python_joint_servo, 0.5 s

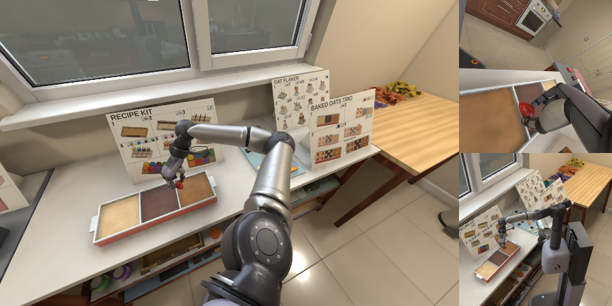R joints 107 95 75 111 -59 -74 -62, 376 -296 97, -1 -1 -100, 28 96 -1, 10, tips 13 23 104, 13 56 105, 6 37 54, -8 36 48. Torso joints 657. Base. Head -67 45. Camera 81 -78 572, 27 -65 -71, -92 -38 0
arm.servo_j([1.872, 1.663, 1.304, 1.929, -1.030, -1.293, -1.086])
arm.gripper.move(0.010)
arm.move_thumb(0.013, 0.023, 0.104)
arm.move_index(0.013, 0.056, 0.105)
arm.move_middle(0.006, 0.037, 0.054)
arm.move_ring(-0.008, 0.036, 0.048)
torso.move(0.657)
base.move(0.000, 0.000, 0.000)
head.move(-1.177, 0.788)

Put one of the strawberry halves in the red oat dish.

arm.servo_j([1.834, 1.197, 1.257, 1.768, -0.934, -1.141, -1.081])
arm.gripper.move(0.000)
arm.move_thumb(0.014, 0.031, 0.103)
arm.move_index(0.014, 0.048, 0.103)
